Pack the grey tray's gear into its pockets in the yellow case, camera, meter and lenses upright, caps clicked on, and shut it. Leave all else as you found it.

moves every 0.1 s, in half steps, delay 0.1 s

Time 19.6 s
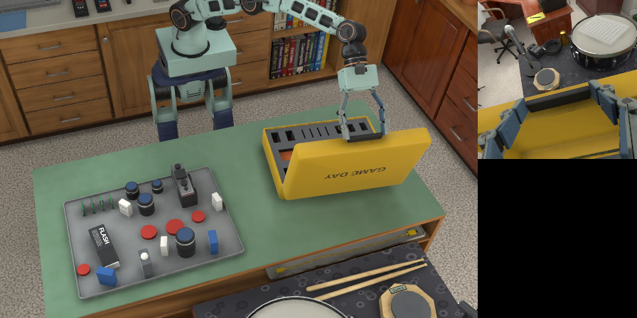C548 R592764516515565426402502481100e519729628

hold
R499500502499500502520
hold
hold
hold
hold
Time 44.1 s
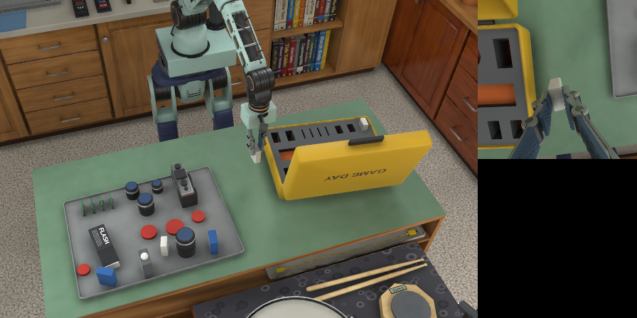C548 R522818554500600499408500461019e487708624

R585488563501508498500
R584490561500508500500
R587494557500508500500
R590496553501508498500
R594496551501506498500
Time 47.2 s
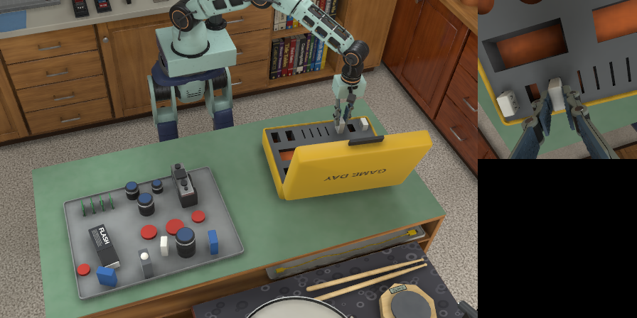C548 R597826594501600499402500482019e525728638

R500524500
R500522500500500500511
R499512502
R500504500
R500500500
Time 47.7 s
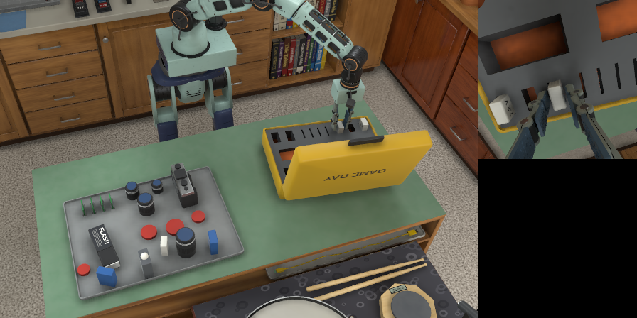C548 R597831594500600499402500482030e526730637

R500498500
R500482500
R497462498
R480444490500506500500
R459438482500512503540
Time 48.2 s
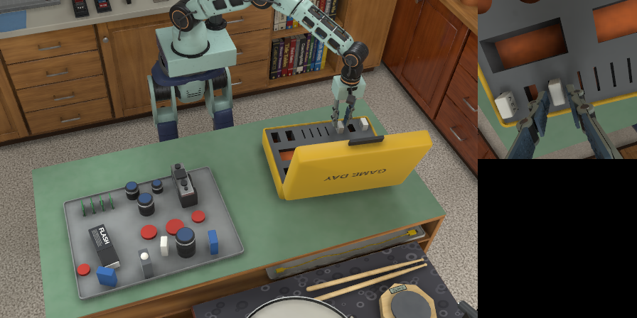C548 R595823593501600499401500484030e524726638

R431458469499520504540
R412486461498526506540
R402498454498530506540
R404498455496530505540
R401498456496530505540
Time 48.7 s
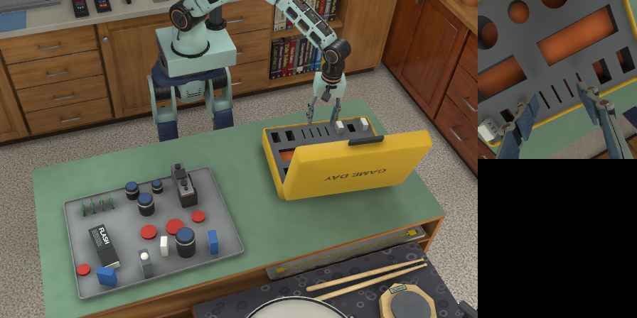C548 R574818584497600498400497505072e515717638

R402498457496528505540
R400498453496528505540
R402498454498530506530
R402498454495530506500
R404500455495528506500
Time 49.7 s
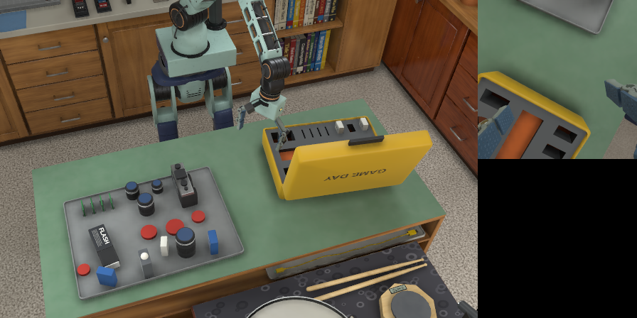C548 R517817558486599494421493560138e497706633

R404498455494528505500
R404498455492528504500
R404500455492528504500
R401498456492530504500
R402498454492528504500
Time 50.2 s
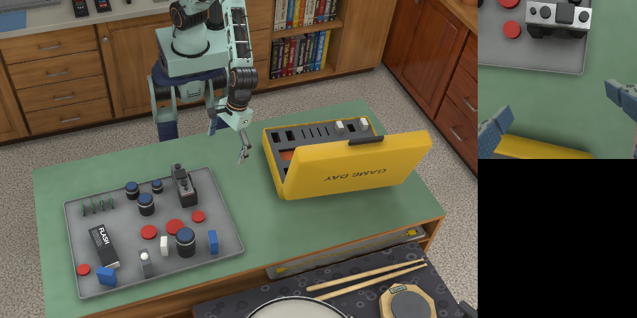C548 R489817546481598493441495580138e491707627

R405498457492528504500
R404500455492528504500
R408502456490526503500
R414508461490524503500
R444520475493516502500
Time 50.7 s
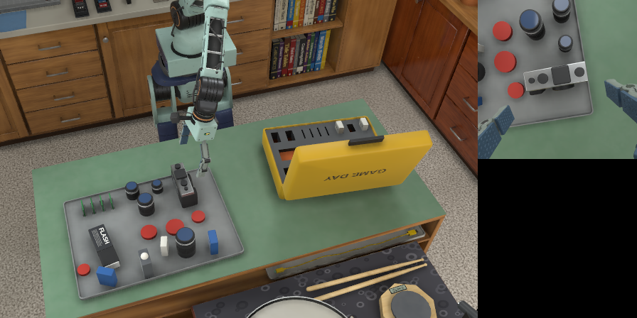C548 R464817534477597491463500593138e485712619

R474528488496508502500
R494520495499502502500
hold
hold
hold
hold
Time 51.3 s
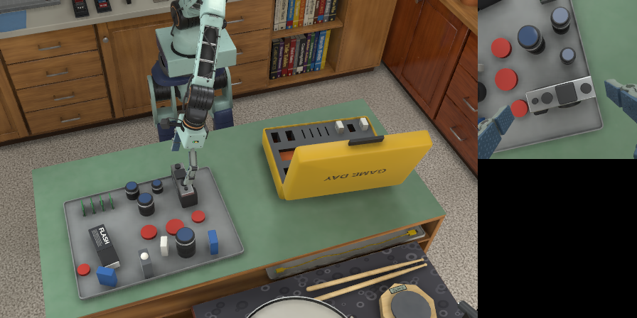C548 R460821533476597491467501594138e485714617

R500514503
R500530503
R502542501
R499550502
R499554502498500499500
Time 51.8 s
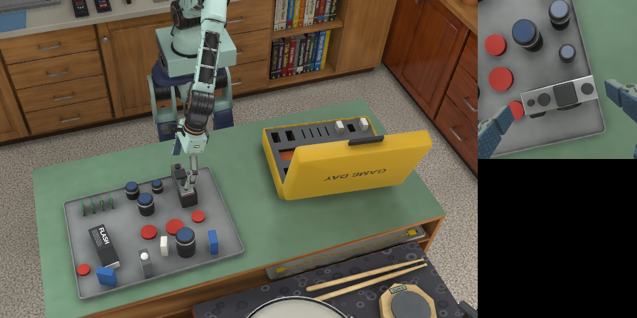C548 R460829533475597491467501594138e486716615

R500554500
R500546500
R500534500
R500518500
hold
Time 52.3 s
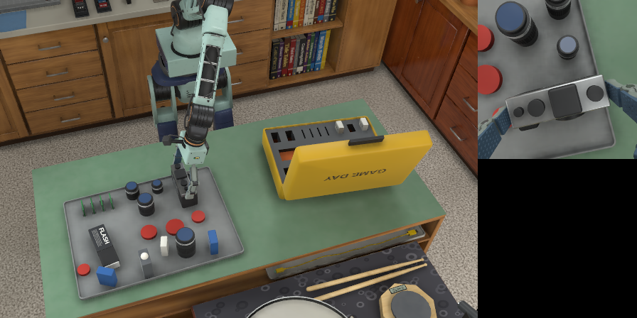C548 R460841533476597490467501594138e487722610

hold
R502500501500500500486
hold
R500500500
hold
hold
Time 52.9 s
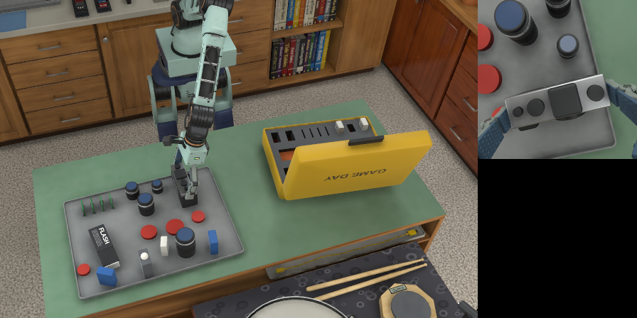C548 R460841533476597490467502594133e487722610

hold
R500484500
R502464501
R515436506501496498500
R535420516501490498500
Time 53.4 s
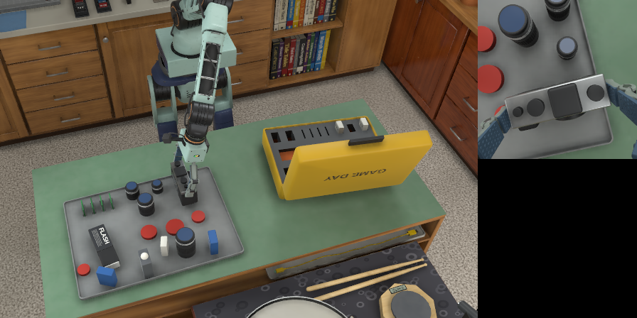C548 R461834534477597491466501594133e486718613

R562436531501482498500
R583462542502476497500
R591478545504472498500
R592478547504472498500
R592478547502472497500
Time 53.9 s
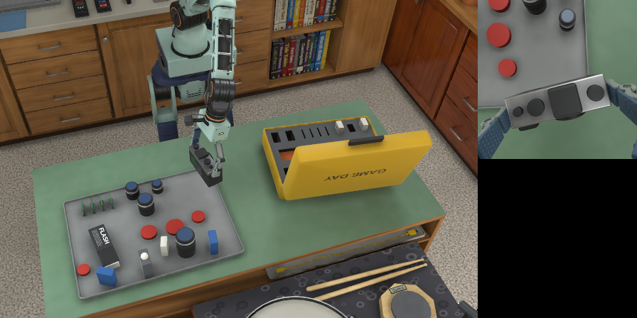C548 R481824543480597488447500585133e490709624

R592478547502472497500
R594478545502472497500
R594480545501472498500
R594480541501472498500
R597482540500472497500
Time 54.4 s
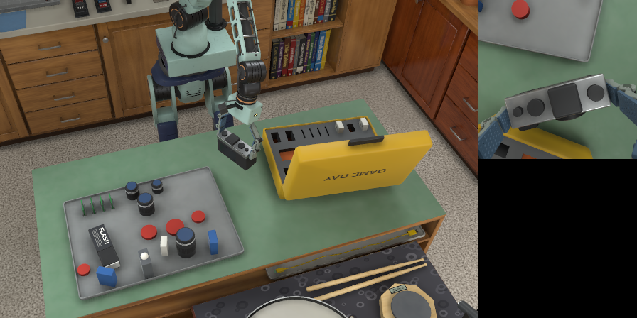C548 R507819556486598484426500568133e494703635

R596484535500472497500
R599486534501472498500
R600488530501472498500
R602490527500472497500
R603492522498472499500
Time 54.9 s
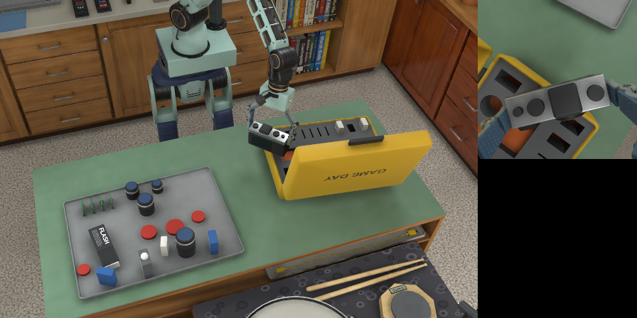C548 R537816565492598481410501543133e501704642

R603492519498472499500
R602496517497474498500
R605496516497474498500
R605498513497474498500
R604498511497474498500
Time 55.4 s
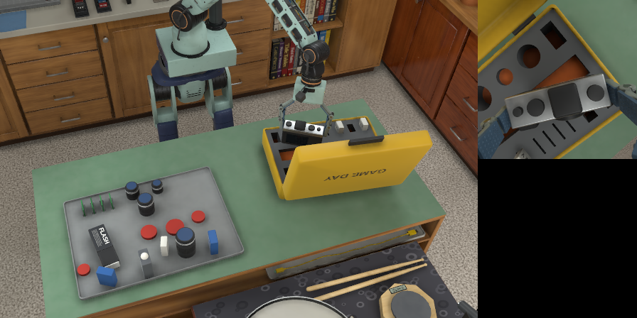C548 R563816569497598478402502521133e509709642

R603498509497474500500
R606498509496474499500
R603500509496474499500
R604498511497472498500
R600500510495474496500
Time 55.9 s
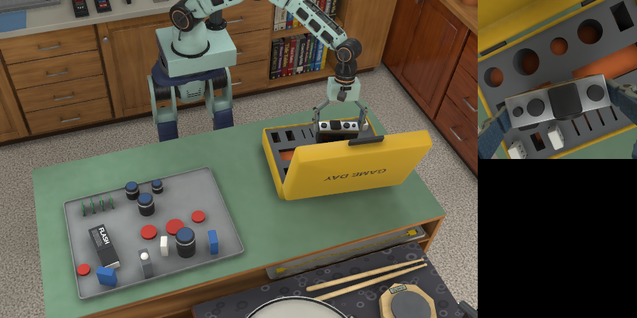C548 R595816572503597476400501493133e524726639

R590506510494478498500
R562518507496486499500
R527524500498494499500
R506514499
hold
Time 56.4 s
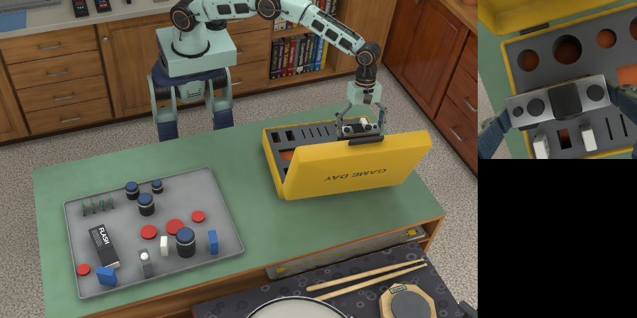C548 R609822573506596474402501482133e531739637

hold
R500494500
hold
hold
R499500502498500499500
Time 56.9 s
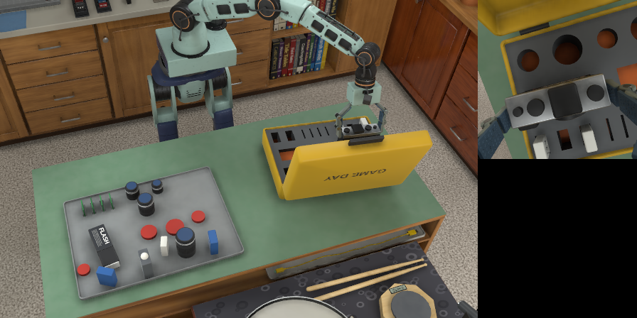C548 R609822573506596474402501482133e531739637

R499504502
R499506502
R500508500
R500510500
R499506502
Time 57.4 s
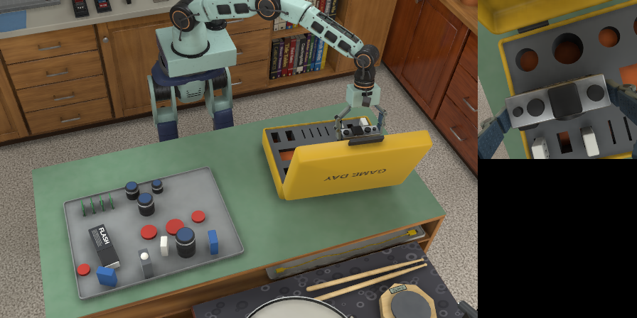C548 R609824573506596473402501482133e532739638

R499500502
R499496502
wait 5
R500494500
hold
hold
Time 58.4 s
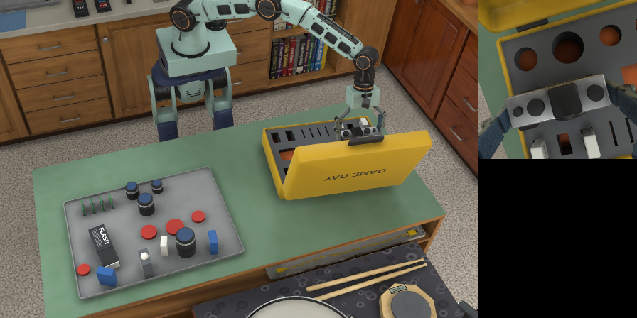C548 R609825573506596473402501482133e532739637

hold
R499506502
R499518502
R497530500
R500534500
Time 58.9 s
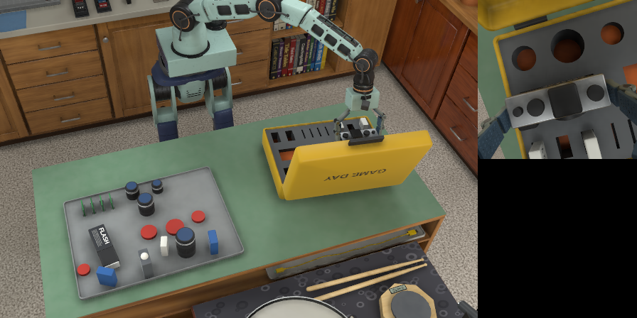C548 R609830573506596473402501482133e532741637

R499530502
R499524502500498497510
R499512502
R498500499500500500500
R499502502
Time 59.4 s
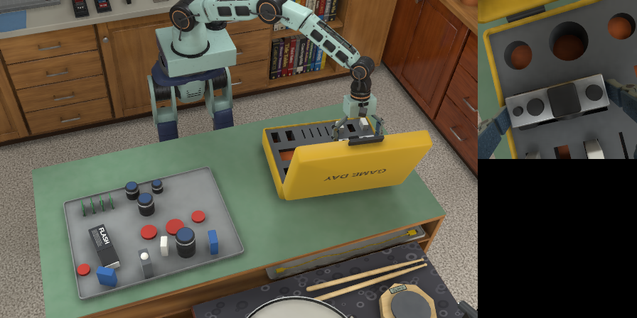C548 R609835573508596473402502481138e533742637

R499500502
R499484502
R500462500
R498434499
R489416494500500500460
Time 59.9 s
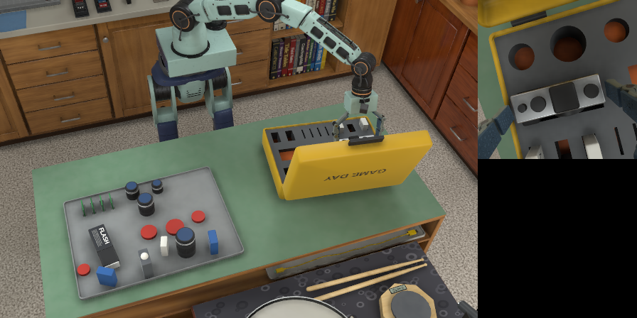C548 R608827573507596473402502481138e532739638

R464422481500500500460
R437446468502498501460
R415478457502498501460
R409504455502498501460
R405514454502498501460
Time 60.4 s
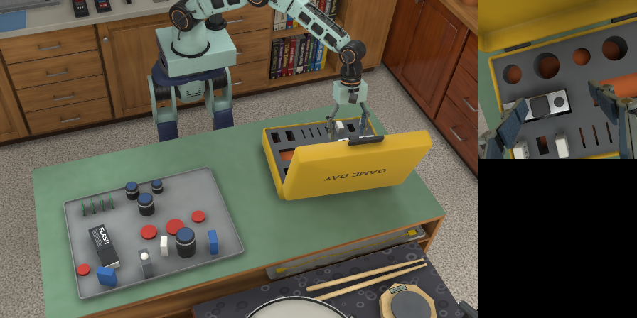C548 R591816564508596473402502480084e520724635

R406514455500496500471
R406514455
R406516455500498503500
R406516452500498503500
R406516452502498501500
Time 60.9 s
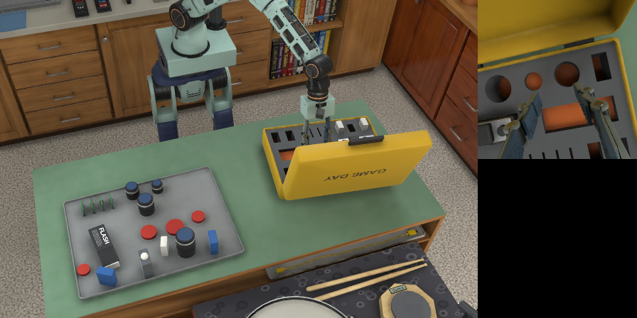C548 R567820553508596474403502477055e509717631

R405514454502498501500
R408514453500496500500
R409516455
R406516455499498502500
R406514455
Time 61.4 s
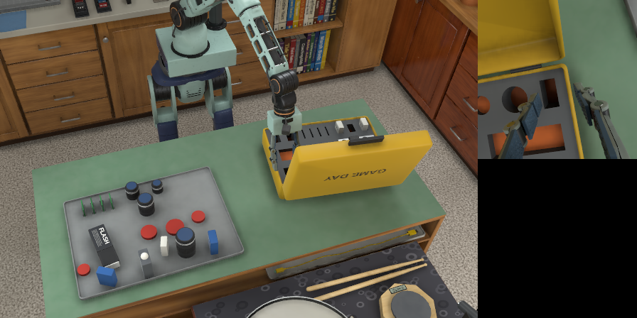C548 R539825539508596474403501474055e494713622

R405514454502498501500
R406516452502496501500
R408516453
R408516453500498500500
R408516453500498500500
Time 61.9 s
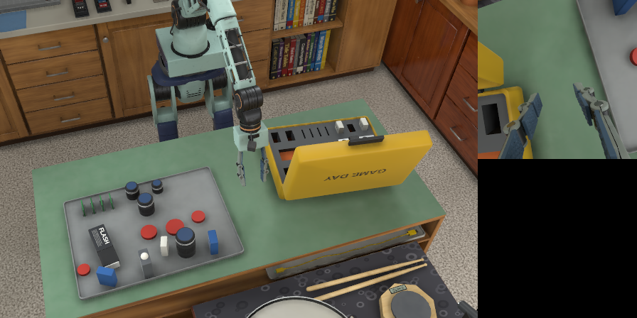C548 R513829526508596475404501471055e481716613

R403516453500496500500
R406516455
R406514452499498502500
R409516455499498502500
R411520456500498500500
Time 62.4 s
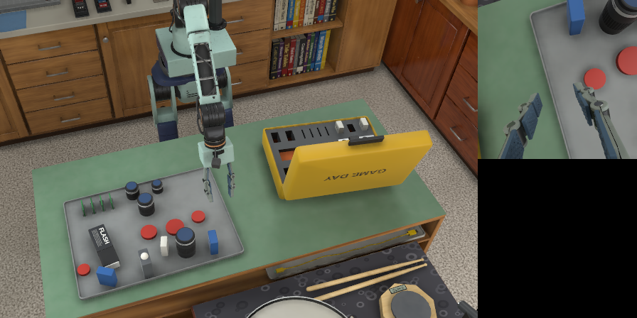C548 R486833513508596475405500469055e466722605

R420522460500498500500
R448528473
R477532488
R495522496
hold
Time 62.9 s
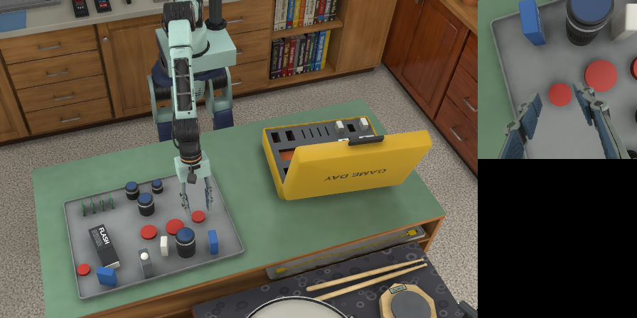C548 R474840507509596475405500468056e459730600

hold
hold
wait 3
R501502498
hold
hold
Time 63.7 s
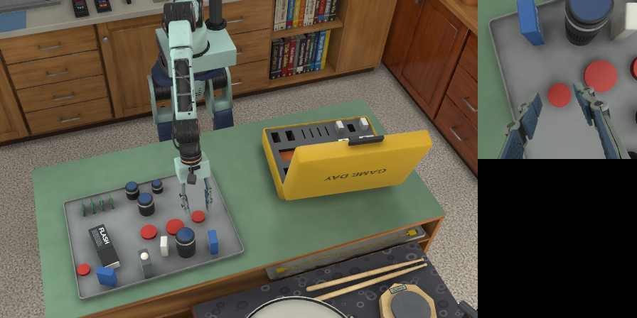C548 R474840507508596475405500468055e460730600

hold
R499514502498498499500
R499528502
R499536502
R500530500
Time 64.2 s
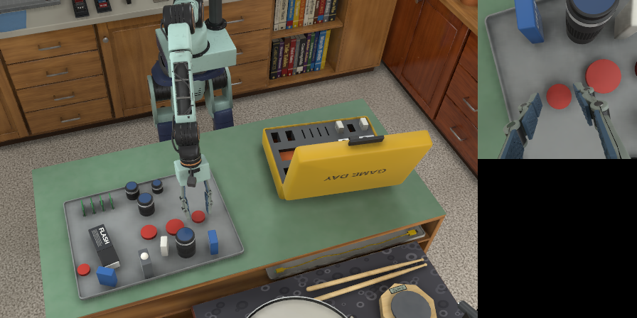C548 R474844507509596474406500467056e459731599

R500518500
hold
hold
R500500500500500500478
R500500500
hold
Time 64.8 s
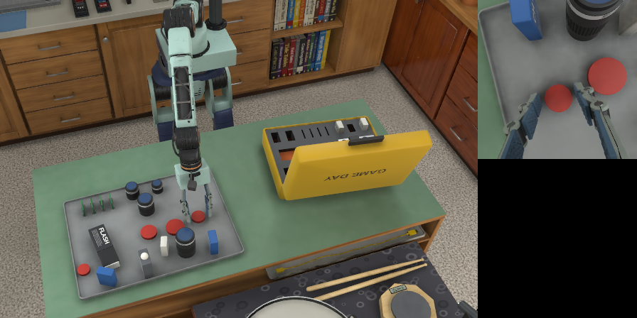C548 R474848507509596474406500467055e459733598

hold
hold
hold
hold
hold
R500482500
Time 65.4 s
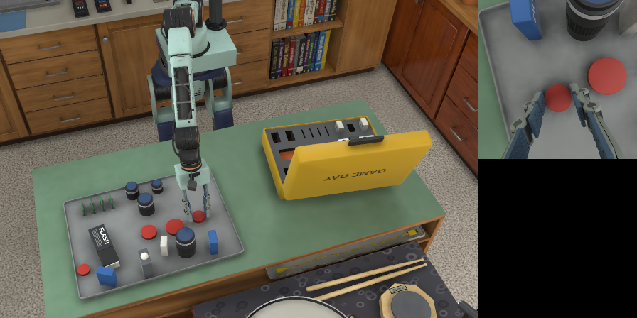C548 R474848507509596474406500467042e459733598

R500462500
R492436504
R480420507500498500500
R451432518503492500500
R426456529503488500500
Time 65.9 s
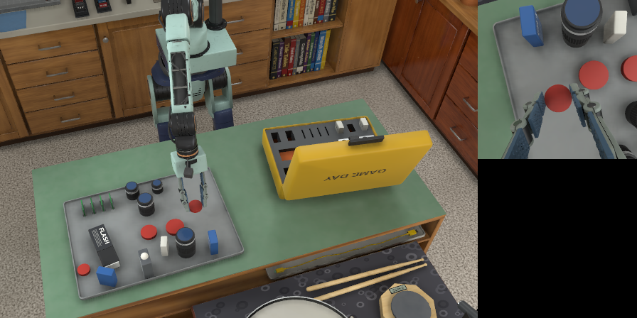C548 R471833508509596474406500466042e458726603

R408476536500486500500
R404486538500488500500
R404490538501488498500
R404492538503486500500
R401492539500486500500
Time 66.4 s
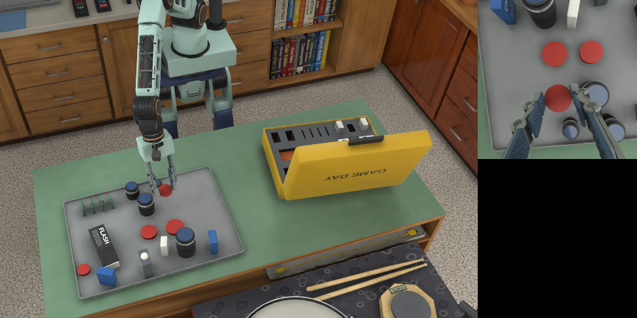C548 R442827519512596476412500453042e439717612

R404490538500486500500
R405494537500488500500
R418502533500488500500
R443516522
R473526510502496501500
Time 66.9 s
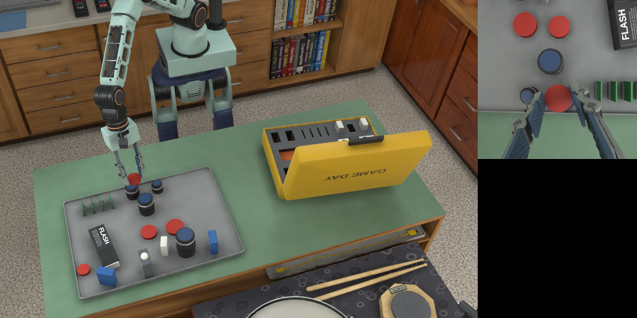C548 R420826528515596477417499444042e427716619

R493520502
hold
R499500502
hold
hold
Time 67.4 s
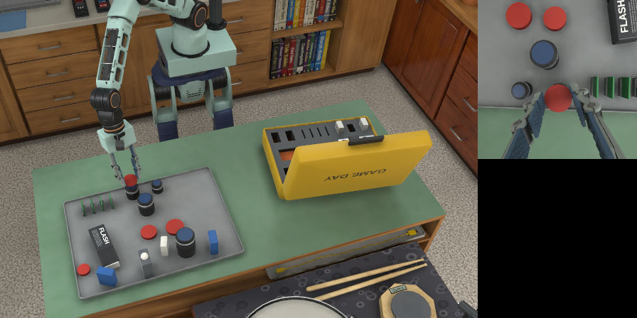C548 R418830529515596478418499443042e424718618

hold
R501510498
R503520500500502500500
R501524498
R500522500
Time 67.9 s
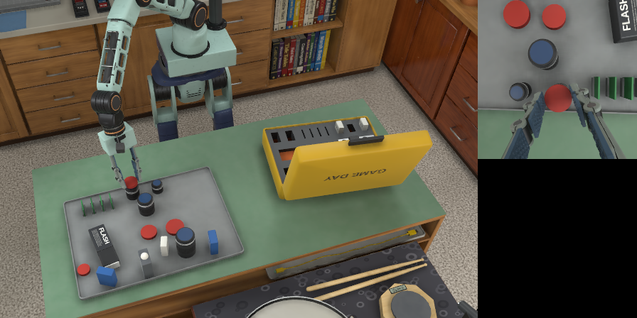C548 R419832529515596478417499444042e424719617

R500522500
R500522500
R500524500
R500524500
R500516500
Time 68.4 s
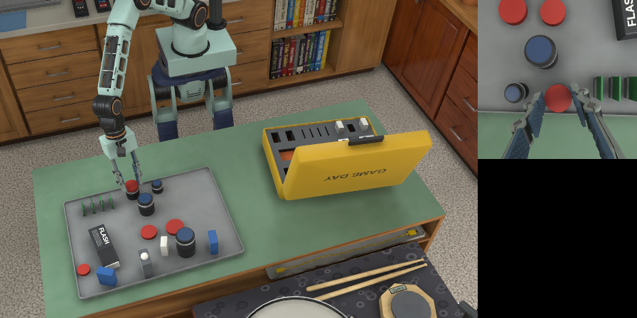C548 R418836529514596477417499444042e423721616

R500508500
R500498500
R500490500
R500488500
hold
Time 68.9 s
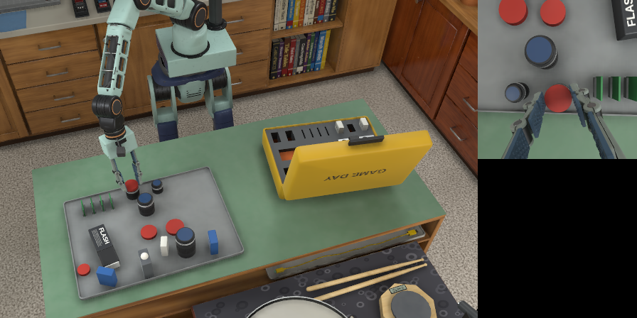C548 R418835529514596478417499444042e424720616

hold
hold
R500502500
R500506500500500500516
R500506500
hold
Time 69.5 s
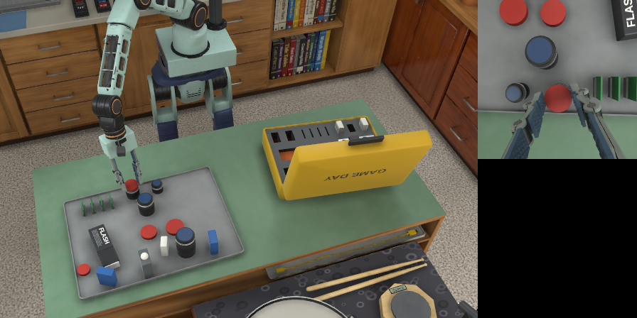C548 R418836529514596478417499444046e423720616

hold
hold
R500506503497500498500
R499512504492500494500
R495518506487500490500
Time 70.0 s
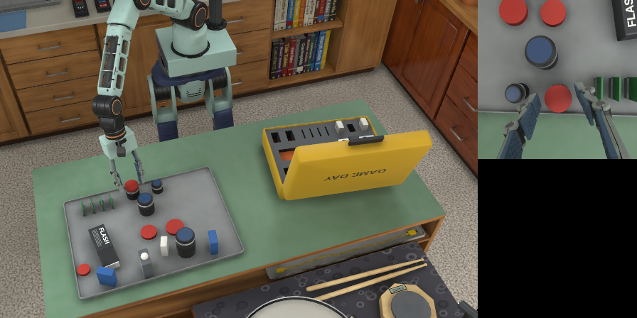C548 R419837529516596476417499444058e421721617

R494522508484500488500
R494520508484500488500
R496512505489500492500
R498506503494500495500
hold
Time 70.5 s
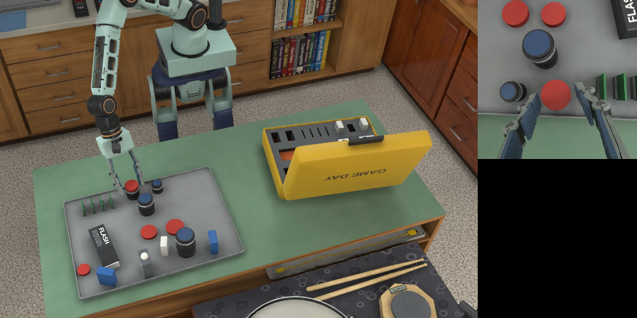C548 R417841531524590465417500444058e411723623

hold
R500500500500500500475
hold
hold
hold
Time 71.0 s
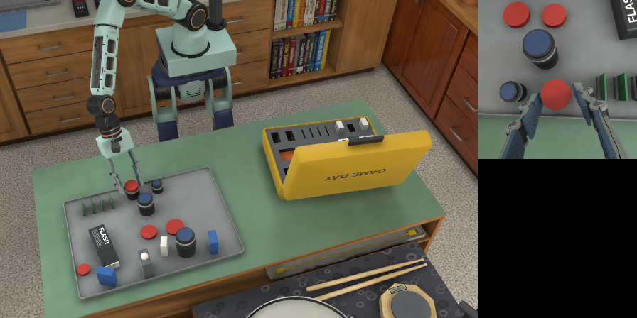C548 R417841531524590464417500444043e411723623

hold
hold
hold
hold
R500482500
R502458501
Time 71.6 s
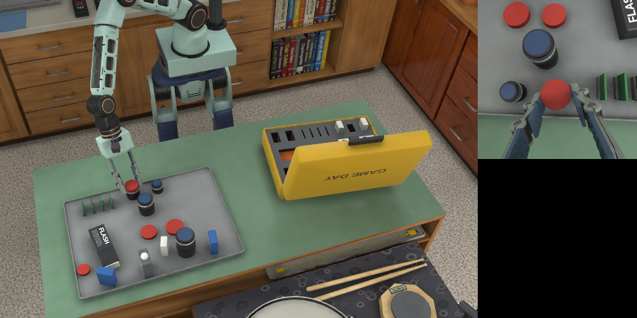C548 R417840531524590464417500444043e411722623

R504428501
R512410501
R542414504
R576436509500498500500
R596464512
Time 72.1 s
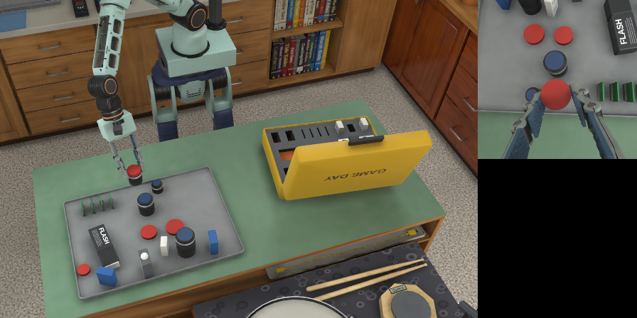C548 R426820532524590464417499444043e421709630

R603488512
R608498513501498498500
R609498514
R611496515501496498500
R608498516
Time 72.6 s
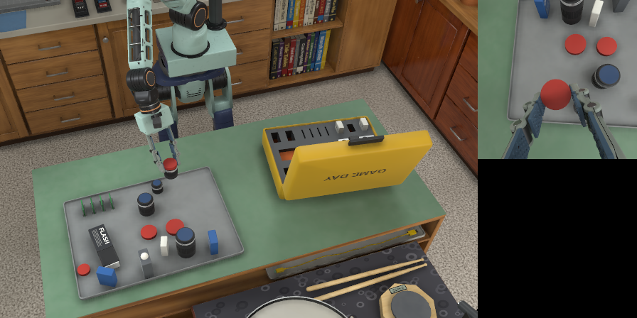C548 R453819535525590465418500443043e432704630

R606498515500498500500
R608498513500498500500
R609498514
R608498516500498500500
R606498515
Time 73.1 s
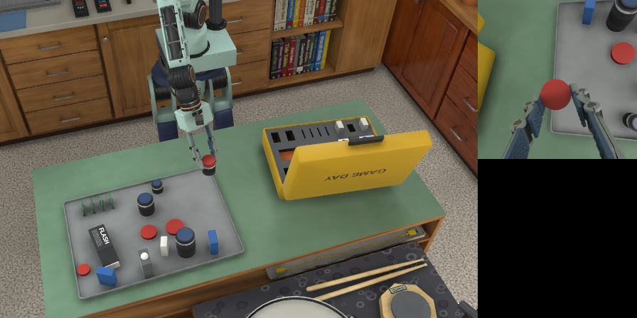C548 R483819539525590466419500441043e447700629

R606496515500498500500
R608498513
R608498513500498500500
R608498516
R608498516498498499500
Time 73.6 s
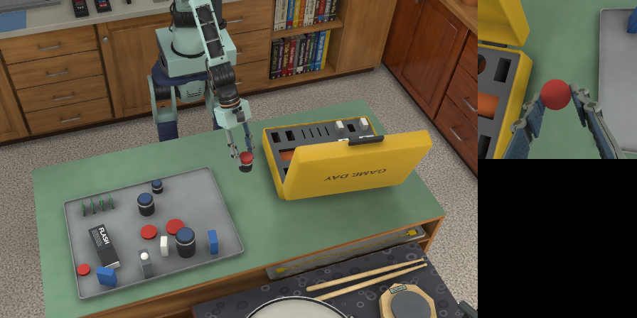C548 R513818543526591466420500440043e464700628

R609496514498498499500
R608498513
R609498514500498500500
R606498515
R606498515498498499500
